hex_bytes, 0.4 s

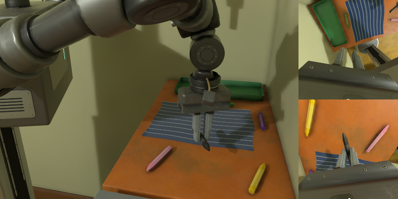R 119 362 610, 0 100 -1, -99 0 -16, 13. L 145 98 966, 0 100 0, -74 0 -67, 26. Base. Camera 1283, -1 40 92, 100 2 0

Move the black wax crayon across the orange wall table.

3B28A08497FE7F4B84EAA800800800800800800C46800800800
